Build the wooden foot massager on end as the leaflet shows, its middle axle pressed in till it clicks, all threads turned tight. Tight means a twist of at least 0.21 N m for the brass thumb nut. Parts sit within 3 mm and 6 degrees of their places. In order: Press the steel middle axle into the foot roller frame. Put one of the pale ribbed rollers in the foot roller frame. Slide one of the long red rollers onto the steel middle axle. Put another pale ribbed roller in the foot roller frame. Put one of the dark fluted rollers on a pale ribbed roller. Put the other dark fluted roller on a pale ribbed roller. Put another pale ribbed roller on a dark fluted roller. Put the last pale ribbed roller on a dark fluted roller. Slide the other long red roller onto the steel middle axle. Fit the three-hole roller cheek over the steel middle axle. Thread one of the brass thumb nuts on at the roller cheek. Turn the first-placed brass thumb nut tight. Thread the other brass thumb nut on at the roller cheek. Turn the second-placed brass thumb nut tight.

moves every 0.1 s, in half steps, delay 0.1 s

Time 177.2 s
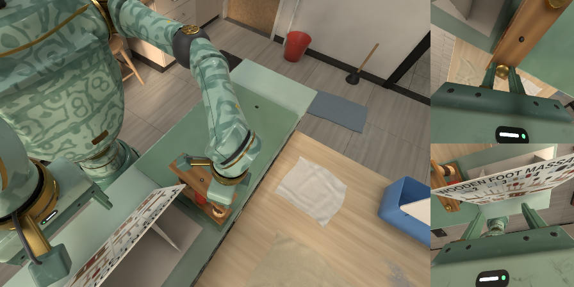C558 R450594267500600500442500418080e380545250 L510630295500600500543499590027e488579363

L497498503498618500500
L497498503500618500500e500510500
L498498501500616500500
L498498501500616500500
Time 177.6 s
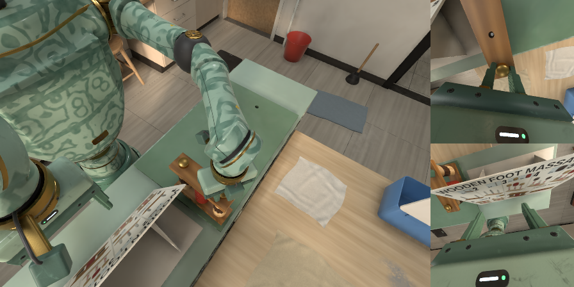C558 R450594267500600500442500418080e380546250 L510630295501600500596499529027e488582364

L497498503500618500500
L497498503500618500500
L498498501500616500500
L498498501500616500500
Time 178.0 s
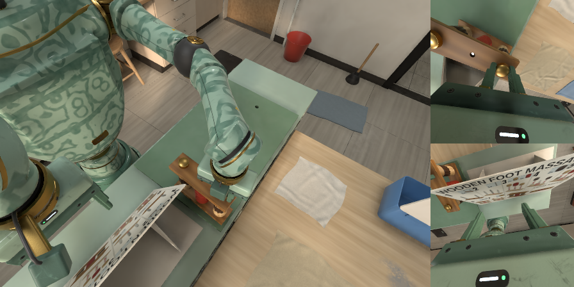C558 R450594267500600500442500418080e380546250 L509631295500600500590500457027e488585363

L500498502500616500500
L500498502498616500500
L500498502498614500500
L500498500498616500500
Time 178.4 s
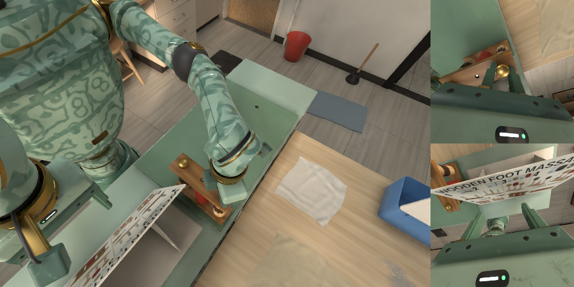C558 R450594267500600499442500418080e380546250 L509631295500600500518500402027e487589362

L500498500499616498500e499504498
L500498500499616498500
L500498500498616500500
L500498498498616500500
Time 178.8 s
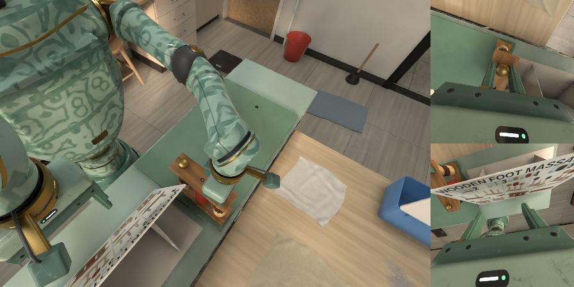C558 R450594267500600499442500418080e380545250 L509631295500600501439501420026e486590362

L500498498498614500500
L500498498498614500500
L499498498498616500500
L499496498498592500500
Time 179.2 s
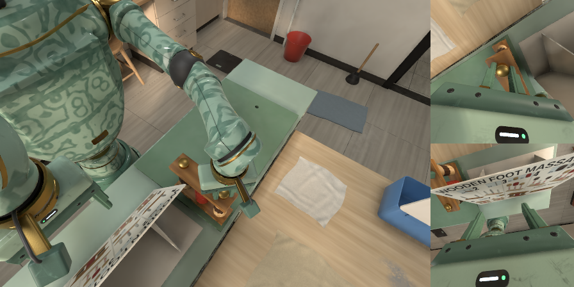C558 R450594267500600499442500418080e380545250 L509631295500600501400500491026e485593361

L498496500498548500500
hold
hold
hold
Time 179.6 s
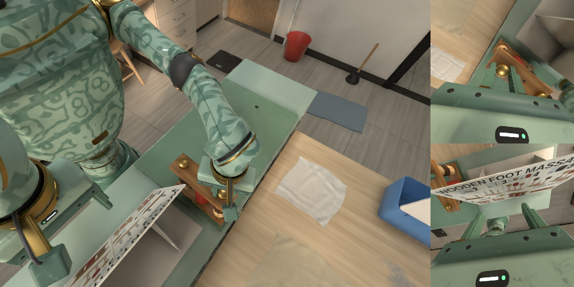C558 R450594267500600500442500418080e380545250 L509631295500600500403500523026e485594360

hold
hold
L498494501
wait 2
L500494502500500500513
hold
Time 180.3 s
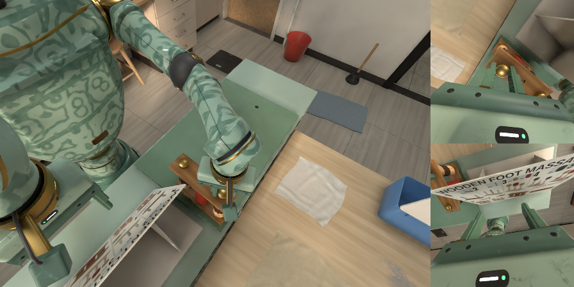C558 R450594267500600500442500418080e380545250 L509631295500600500403500522026e485594361

hold
hold
L500502500500492500500
L498500500500454502500
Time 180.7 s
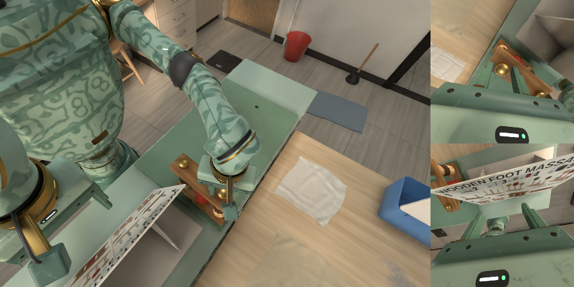C558 R450594267500600499442500418080e380545250 L509630295500600500402500522039e485594360

L498498501500412502500
L500498502500388500500
L500500502502384500500
L498498500501384502500
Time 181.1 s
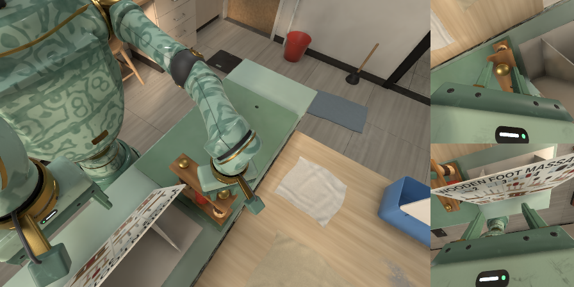C558 R450594267500600499442500418080e380546250 L509630295500600500408500460039e486593361

L500498500500386500500
L500498502500386500500
L500498502500384500500
L498498501501384502500
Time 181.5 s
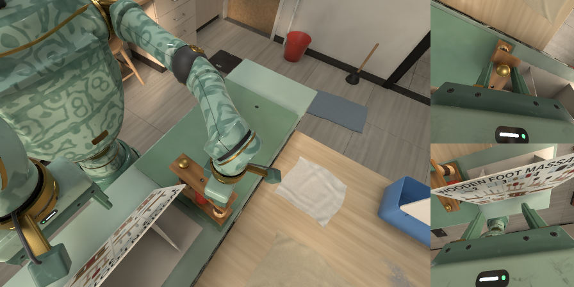C558 R450594267500600499442500418080e380546250 L509630295500600500467500405039e487590362

L498500500501386502500
L498500500500386500500
L500498502500384500500
L500498502502384500500
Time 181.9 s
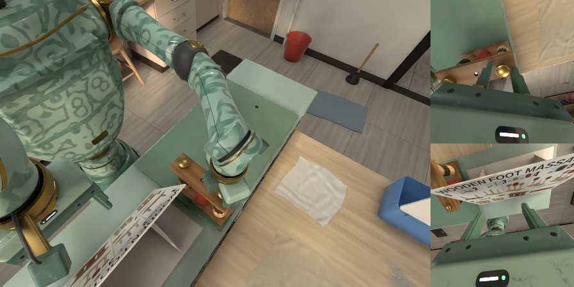C558 R450594267500600500442500418080e380545250 L509630295501600500548500412039e487588363

L500498502501384502500e503478503
L498498500500386502500
L500500502500386500500
L498498501500386500500
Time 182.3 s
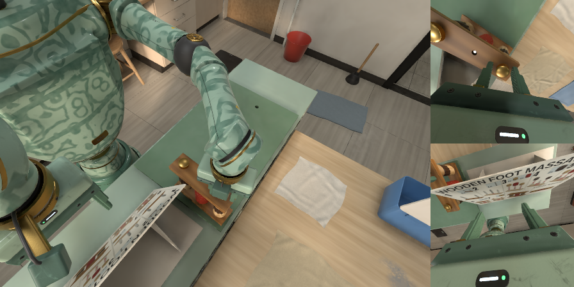C558 R450594267500600500442500418080e380546250 L509630295500600500597500476039e488584364

L498498501502384500500
L498498501501384502500
L498500500500384502500
L500498500500386500500
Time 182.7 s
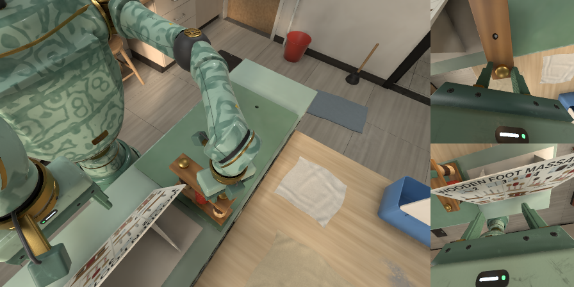C558 R450594267500600500442500418080e380546250 L509630295500600500583500556039e488581364

L500498502500386500500
L500498502500384500500
L500500502500384500500
L500500502500386500500
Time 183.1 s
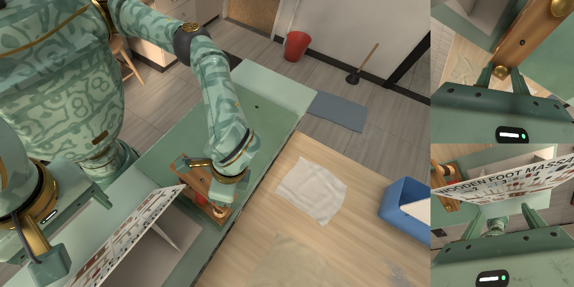C558 R450594267500600499442500418080e380546250 L509630295500600500514500599039e489578364

L498498500500394502500
L498498500500430502500
hold
L500498502500496500500
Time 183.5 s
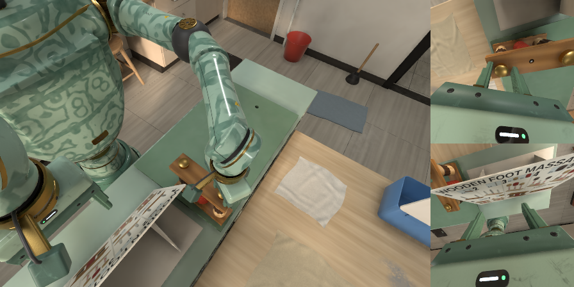C558 R450594267500600499442500418080e380546250 L509630295500600500454500589039e488576364

hold
L500498502500500500460
hold
hold
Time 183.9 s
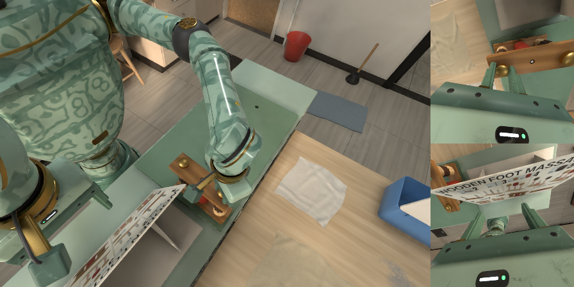C558 R450594267500600500442500418080e380546250 L510630295500600500453500588027e488576364

hold
L498500501500526500500e498496500
L496500501500570500500
L498500501500604500500
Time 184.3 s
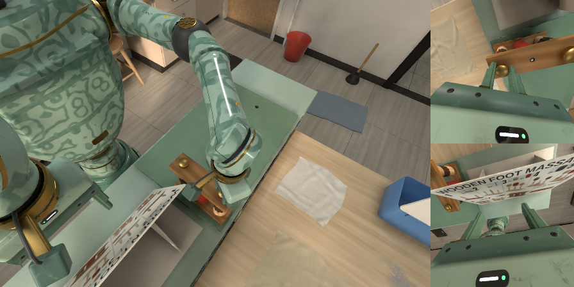C558 R450594267500600500442500418080e380545250 L510630295500600500465500594027e488575364

L498500501498616500500
L498500501498618500500
L498500501498618500500
L498500500498616500500
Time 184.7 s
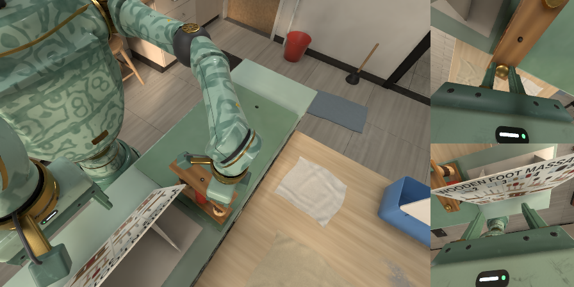C558 R450594267500600500442500418080e380545250 L509630295500600500545500590027e488579364

L498498500498616500500
L498498500498616500500
L498498500498616500500
L498498500498616500500
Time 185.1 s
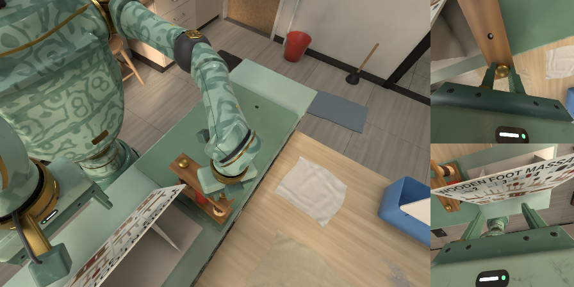C558 R450594267500600499442500418080e380545250 L509630295500600500596500527027e488582364

L498498500500616500500
L498498501500616500500e499508498
L498498501498616500500
L498498501498616500500
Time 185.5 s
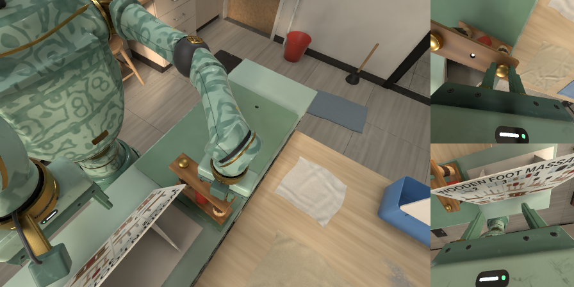C558 R450594267500600499442500418080e380545250 L509630295500600500590500455027e488585363

L498498501498616500500
L498498501498614500500
L498498501498616500500
L498498501498616500500
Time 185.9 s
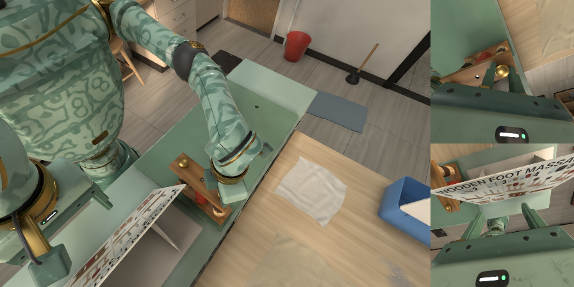C558 R450594267500600500442500418080e380546250 L509630295500600500517500401027e487588362

L498498501499616498500
L500498502498616500500
L500498502498616500500
L500498502498614500500
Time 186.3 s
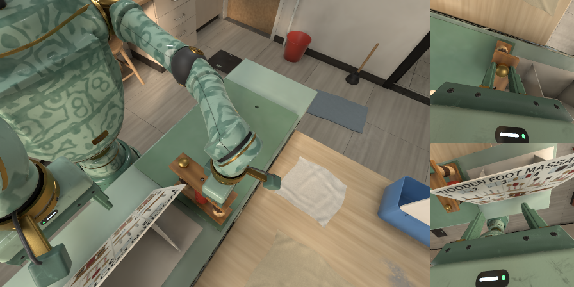C558 R450594267500600500442500418080e380546250 L509630295500600501446501416027e486591361

L498498501498616500500
L498498501498616500500
L498498501498616500500e500504500
L498498501500590500500
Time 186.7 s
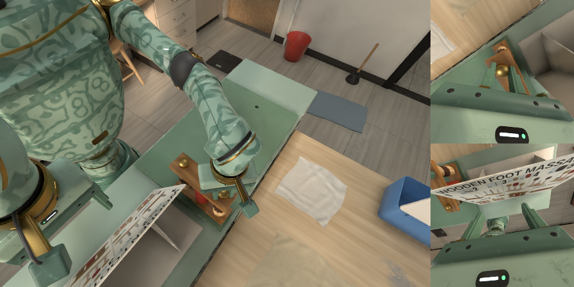C558 R450594267500600500442500418080e380546250 L509631295500600500400500493027e485594361

L500498502500546500500
hold
hold
hold
hold
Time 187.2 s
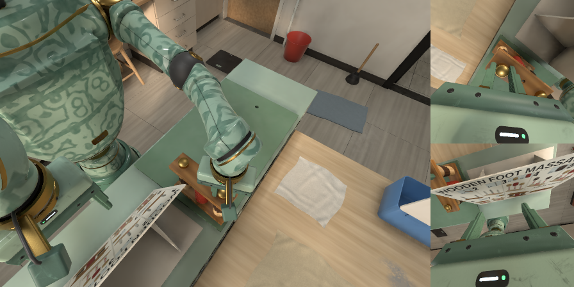C558 R450594267500600500442500418080e380545250 L509631295500600500403500524027e485594361

hold
L500500502
L501500502
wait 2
L500500502500500500513
hold
L500500502
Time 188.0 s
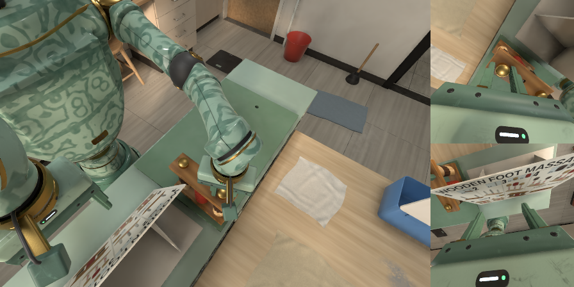C558 R450594267500600500442500418080e380545250 L509631295500600500403500524040e485594361

hold
L498498500500492500500
L498498500500454500500
L500498502500412500500
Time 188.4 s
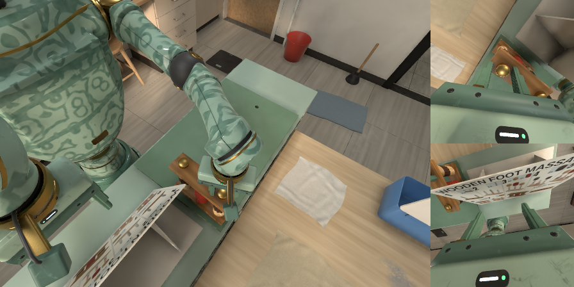C558 R450594267500600499442500418080e380545250 L509631295500600500402500518040e485594361

L500500502500390500500
L498498500500384502500
L498498500501384502500
L500498502502384500500
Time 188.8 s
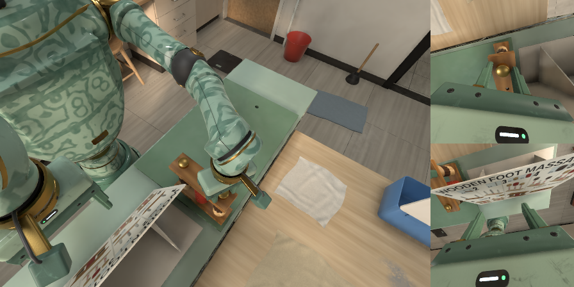C558 R450594267500600499442500418080e380545250 L509631295500600500417500443040e486592362

L500500502502384500500
L500498502500384500500
L500498502500384500500
L500498502500386500500
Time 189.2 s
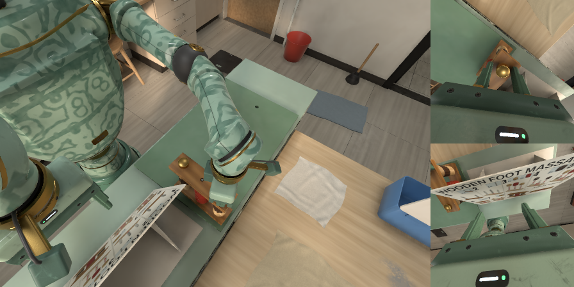C558 R450594267500600499442500418080e380545250 L509631295500600500487500401040e487590362

L498498500500386502500
L498498500500384502500
L498500501501384502500
L500500502502384500500
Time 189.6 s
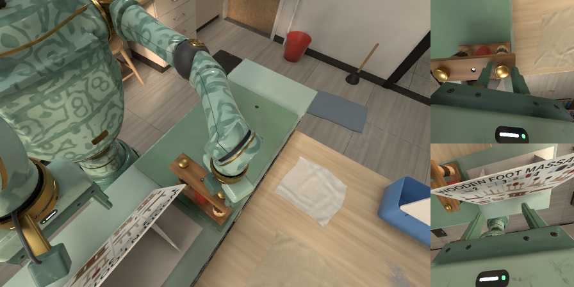C558 R450594267500600499442500418080e380545250 L509631295500600500564500424040e488587363

L500498500502384500500
L500498500500384500500
L498498501500386500500
L500498502500386502500
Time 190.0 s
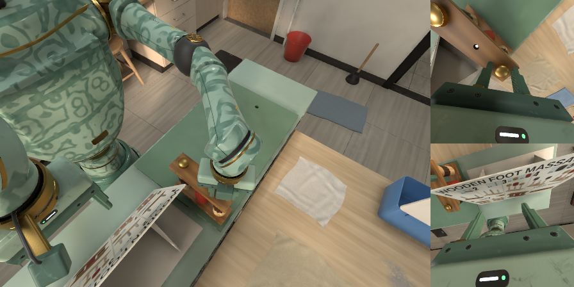C558 R450594267500600500442500418080e380545250 L509631295501600500600499497040e488585363

L498500501500384502500
L500500502502384500500
L498498501502384500500e499478498
L498498500500384500500
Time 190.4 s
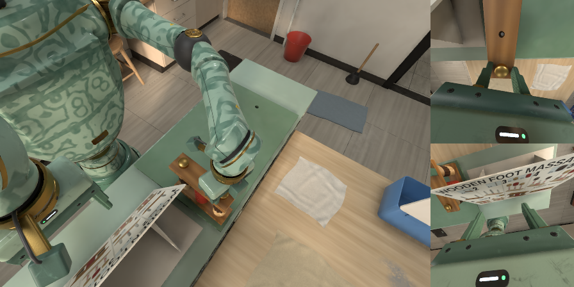C558 R450594267500600499442500418080e380545250 L509631295500600501570499572040e489582364

L500498500500384500500
L500500502500386502500
L500498502500386502500
L500498502500392500500
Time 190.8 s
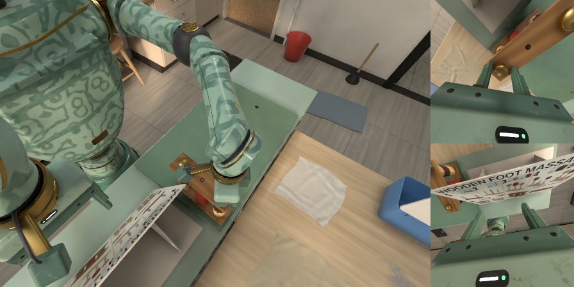C558 R450594267500600499442500418080e380545250 L509631295500600500494500600040e488578364

L498498500500430500500
L498500500500474500500
L500500502500496500500
hold
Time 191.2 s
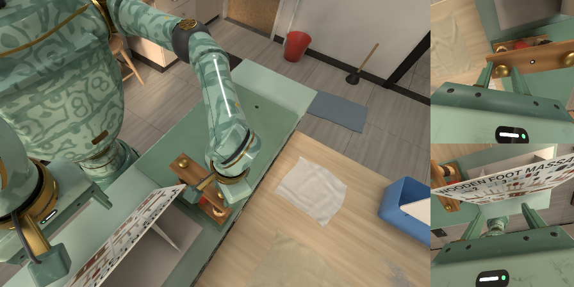C558 R450594267500600499442500418080e380545250 L509631295500600500454500589040e488576364

hold
L498498500500500500460
hold
hold
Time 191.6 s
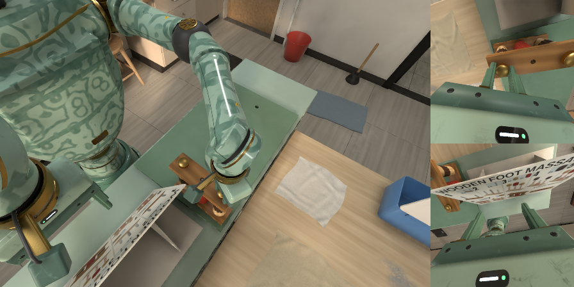C558 R450594267500600499442500418080e380545250 L510631295500600500453500588026e488576364

hold
L498498501500508500500
L498498501500548500500
L498498501500590500500
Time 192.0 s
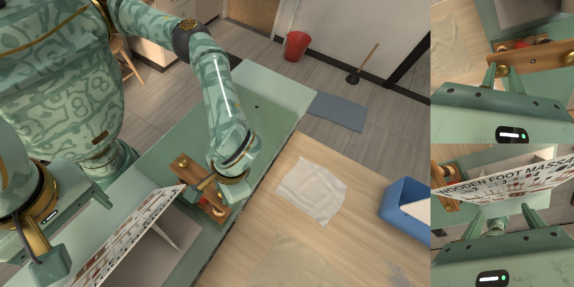C558 R450594267500600500442500418080e380545250 L510631295500600500455500589026e488576364

L498498501498612500500e503510503
L498498501498616500500
L498498501498616500500
L498498501498616500500
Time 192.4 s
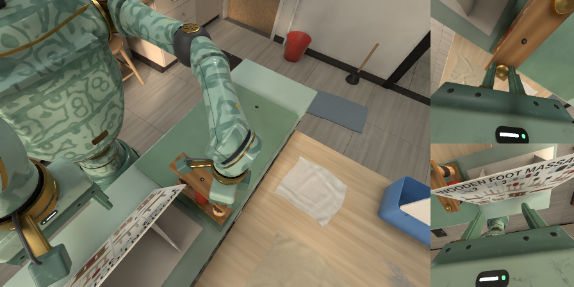C558 R450594267500600500442500418080e380545250 L510631295500600500534500594026e488579364

L498498501498618500500
L498498501498618500500
L498498501500618500500
L498498501500616500500
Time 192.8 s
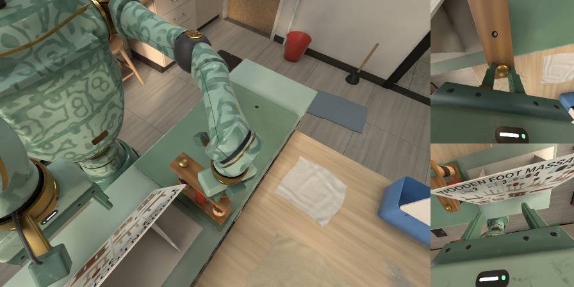C558 R450594267500600500442500418080e380545250 L510631295500600500588500547026e488582364

L500498502498616500500
L499498504498616500500
L500498502498616500500
L500498502500616500500e497508497
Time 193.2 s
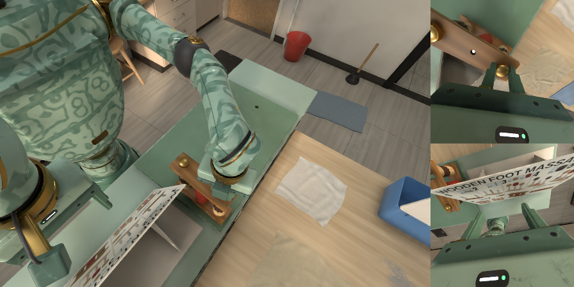C558 R450594267500600500442500418080e380545250 L509631295500600500594500466026e488586364

L500498502500616500500
L500498502500616500500
L500498500500616500500
L500498500498616500500
